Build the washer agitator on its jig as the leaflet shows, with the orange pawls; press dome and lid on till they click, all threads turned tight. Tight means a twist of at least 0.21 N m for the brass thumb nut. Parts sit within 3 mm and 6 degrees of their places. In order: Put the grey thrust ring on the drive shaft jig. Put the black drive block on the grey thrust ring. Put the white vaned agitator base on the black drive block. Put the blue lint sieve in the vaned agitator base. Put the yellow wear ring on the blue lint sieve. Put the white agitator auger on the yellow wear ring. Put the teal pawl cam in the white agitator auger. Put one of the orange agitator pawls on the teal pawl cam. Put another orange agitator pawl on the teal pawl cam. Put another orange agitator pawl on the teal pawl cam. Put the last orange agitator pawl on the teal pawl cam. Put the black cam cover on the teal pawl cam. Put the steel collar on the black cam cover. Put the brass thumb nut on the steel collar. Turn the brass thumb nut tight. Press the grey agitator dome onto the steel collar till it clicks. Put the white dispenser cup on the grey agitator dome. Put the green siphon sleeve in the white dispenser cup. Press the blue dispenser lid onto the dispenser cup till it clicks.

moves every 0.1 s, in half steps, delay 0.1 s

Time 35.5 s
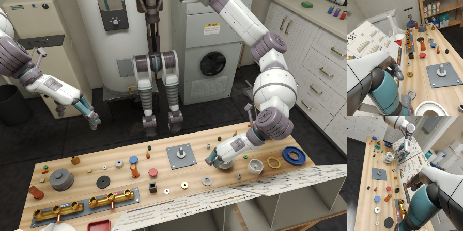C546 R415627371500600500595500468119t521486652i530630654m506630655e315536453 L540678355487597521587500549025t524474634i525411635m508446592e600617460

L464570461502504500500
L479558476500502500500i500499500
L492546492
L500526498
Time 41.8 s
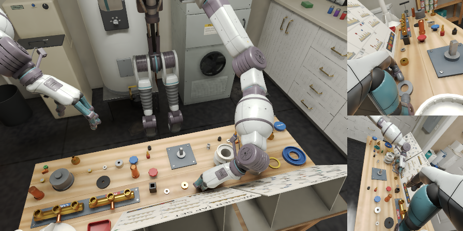C546 R415627371500600500595500468119t521486652i530630654m506630655e315537453 L533709352488597523588500547021t524471633i525414635m508446588e583628454

hold
hold
L500488500
L500476500
L500464500
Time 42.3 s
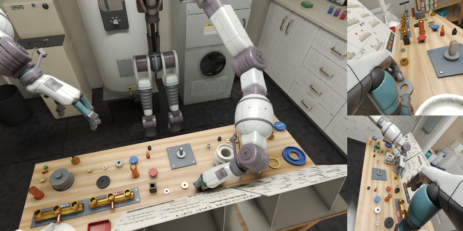C546 R415627371500600500595500468119t521486652i530630654m506630655e315537453 L533708352488597523588500547021t524471633i525414635m508446586e583627454

L498456501500504500500t501496499m500500498
L494440509500508498500t501495498i501506498m501499497
L486426515500514500500
L472422530500518500500t500494498i501507498m500499497e528476503
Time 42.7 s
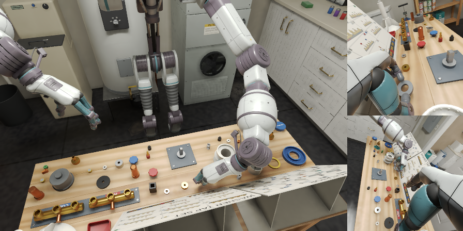C546 R415627371500600500595500468119t521486652i530630654m506630655e315537453 L532699353489597523589500545021t524471634i525414635m508446584e587625455

L458428546502522500500e527478506
L446440561502526500500t500493498i501508498m500500497
L439454568501528502500
L433472573501528502500
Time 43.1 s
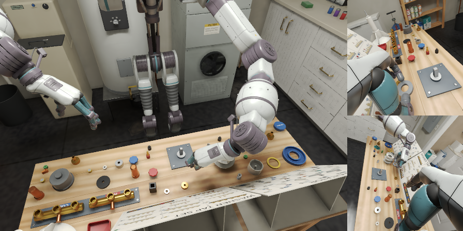C546 R415627371500600500595500468119t521486652i530630654m506630655e315537453 L523682364494597524596499528021t524471634i525414636m509445581e594621457

L432486576502526500500i501508497m500500498
L435504575504522501500e498512510
L441518566504518501500
L461534544502512500500
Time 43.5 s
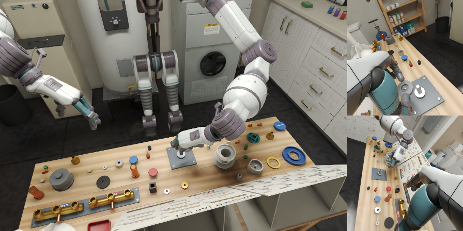C546 R415627371500600500595500468119t521486652i530630654m506630655e315537453 L509680379498597525599499510021t524471634i525414636m509445579e594623460

L478544524
L492542508501502502500
L497534503
L500518500
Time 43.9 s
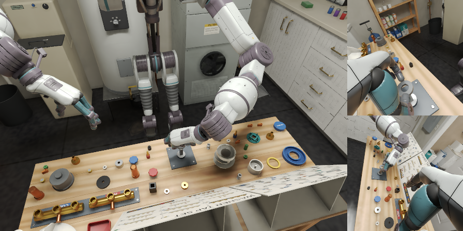C546 R415627371500600500595500468119t521486652i530630654m506630655e315537453 L505688384499597526600500506021t524471634i525414636m509445579e592627461

L500506500
hold
hold
L504508499500500502500
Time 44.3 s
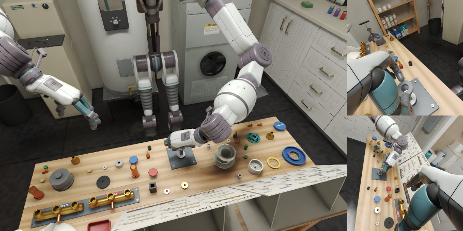C546 R415627371500600500595500468119t521486652i530630654m506630655e315537453 L505690384498597526600500506021t524471634i525414636m509445579e591628461

L507514498499500506500
L506518499
L502514499
L500514498
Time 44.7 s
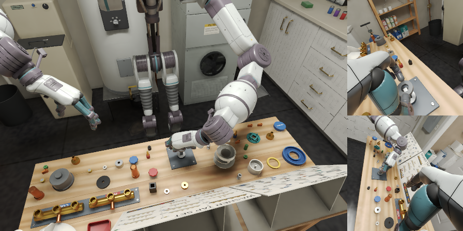C546 R415627371500600500595500468119t521486652i530630654m506630655e315537453 L506693384496597525600503506021t524471634i525414636m509445579e591629463

L500516500
L500522502
L500526500
L500530500
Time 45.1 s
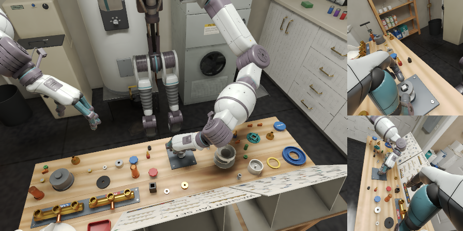C546 R415627371500600500595500468119t521486652i530630654m506630655e315537453 L506697384496597525600503506021t524471634i525414636m509445579e589631463

L500528500498500500500
L498522500
L498516500
L500514500
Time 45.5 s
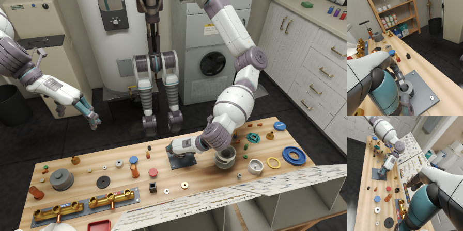C546 R415627371500600500595500468119t521486652i530630654m506630655e315537453 L506702384496597525600503506021t524471634i525414636m509445579e588633463

L500512500
L500506500
hold
hold
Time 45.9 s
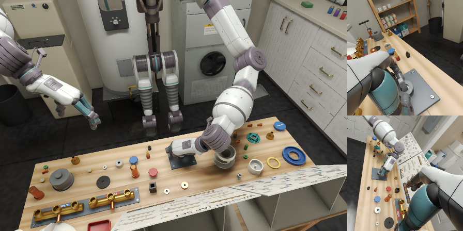C546 R415627371500600500595500468119t521486652i530630654m506630655e315537453 L506704384496597524600503506021t524471634i525415636m509445579e587633463

L500500500
hold
Lt502493497
hold
Lt501496498i501505498
Lt499499500i500501500
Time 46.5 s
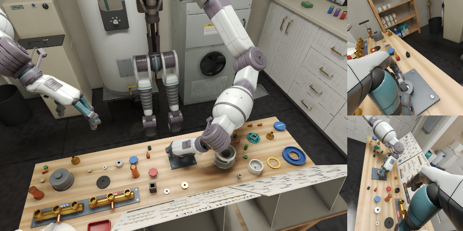C546 R415627371500600500595500468119t521486652i530630654m506630655e315537453 L506704384496597524600503506021t525471634i525415636m509445579e587633463

Lt499501500i500499500
hold
Lt500502500i500498500
Lt500502500
Lt500503500i499496500m500501504
Lt500501500m500500507
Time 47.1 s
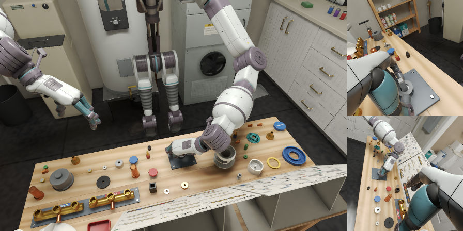C546 R415627371500600500595500468119t521486652i530630654m506630655e315537453 L506704384496597524600502506024t524473634i525413636m509445579e587633463

Lm500500507
Lm500500508
L500494498i500500499m500500507
L501480494m500500506
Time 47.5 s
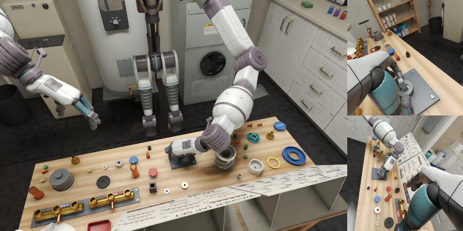C546 R415627371500600500595500468119t521486652i530630654m506630655e315537453 L506704384496597524600502506026t524474634i525410636m509445588e587633463

L502464490
L503450486
L503448488
L502456490
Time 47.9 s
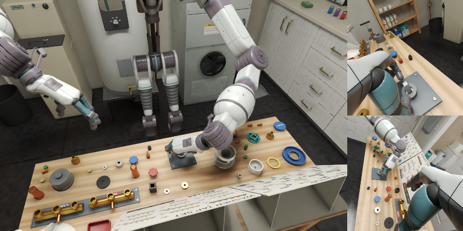C546 R415627371500600500595500468119t521486652i530630654m506630655e315537453 L506697382496597524600502506026t524474634i525410635m509445592e589631462

L502470492
L501484496
hold
hold
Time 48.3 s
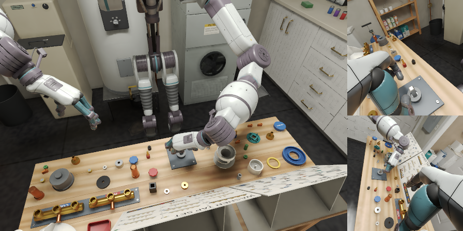C546 R415627371500600500595500468119t521486652i530630654m506630655e315537453 L507690380496597524600502506026t524474634i525410635m509445592e590628461

hold
Li500499502m500500501
Lt501504507i500493510m499500510
Lt500517517i502479518m498488536
Lt500530518i506468516m499454556
Lt500534511i506471508m501428549
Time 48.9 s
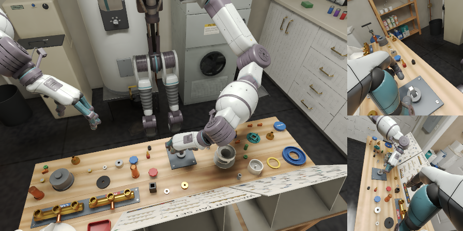C546 R415627371500600500595500468119t521486652i530630654m506630655e315537453 L507690380496597524600502506045t524484646i525395650m507442616e590628461

Lt499523502i507484501m502445526
Lt498510499i504495500m502468504
Lt497504499i503498500m501487500
hold
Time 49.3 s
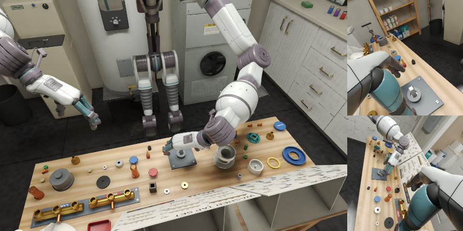C546 R415627371500600500595500468119t521486652i530630654m506630655e315537453 L507690380496597524600502506116t523511652i532372654m509379655e590628461

Lm500495500
hold
L500494500
L500476500
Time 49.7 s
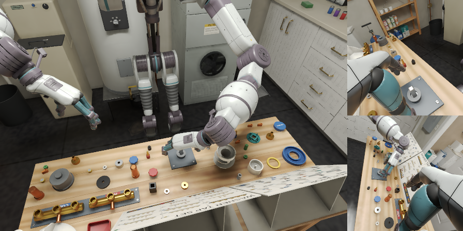C546 R415627371500600500595500468119t521486652i530630654m506630655e315537453 L507690380496597524600502506119t521514652i534371654m509370655e590628461

L495458495t500498501i500503501m500503500
L487450485498500500500t500494502i500507501m500506500
L476456472496498501500t500491501i500510500m500509500e490480473
L461472456494498501500t500489501i500509500m500510500e474484463
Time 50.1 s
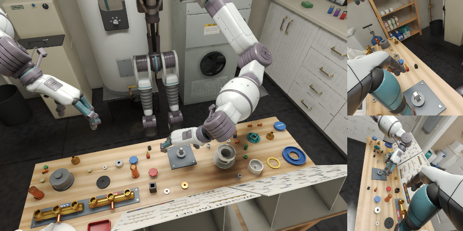C546 R415627371500600500595500468119t521486652i530630654m506630655e315537453 L505681378496597523600502506114t522510653i533378656m509374654e590626459

L451490445492498498500t500489500i500505498m500511500
L448500440488498497500t500490500i500504499m500511500
L450502441486496497500t500490500i500507500m500511500
L450504443486496499500t500489500i500509500m500511500
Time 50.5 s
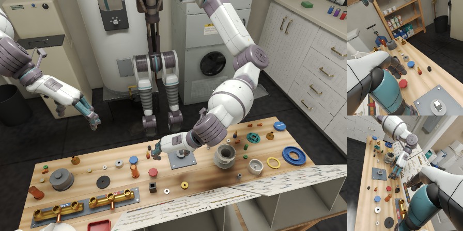C546 R415627370500600500595500468119t521486652i530630654m506630655e315536453 L494679364497599516600502508087t522495654i533387655m509389654e580624449

L449508445486496499500t500490500i500511500m500511500
L450512443484496496500t500491500i500510500m500511500
L452516443484498496500t500491500i500510500m500511500
L452522443486498497500t500491500i500511500m500510500
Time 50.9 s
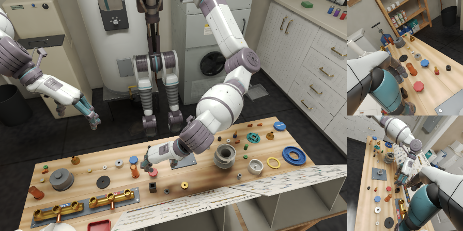C546 R415627371500600500595500468119t521486652i530630654m506630655e315536453 L483682352498600506599501510062t522484654i533400655m509403655e569623442

L457528449488496497500t500491500i500510500m500505500
L466534461t500498500i500505500m500503500e459500482
L479540476494498501500t500498500i500503500e471504491
L492540490i500502500m500502500
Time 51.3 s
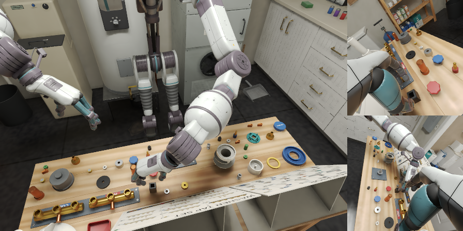C546 R415627371500600500595500468119t521486652i530630654m506630655e315536453 L476687344500600502599500512048t522477654i533409655m509409654e560623437

L500530498t500492499i500505499m500505499
L501516502498500500500t500498500i500501500m500501500
Lt500499500i500499500m500499500
hold
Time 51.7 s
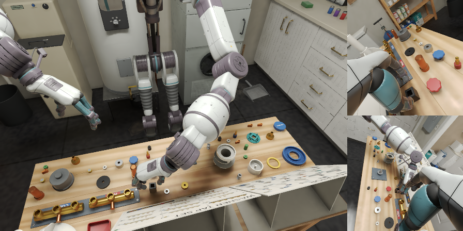C546 R415627371500600500595500468119t521486652i530630654m506630655e315536453 L476693343499600501599501512041t522473653i533412655m509412654e558625438

hold
L502514499
L505524497500500498500
L502528499
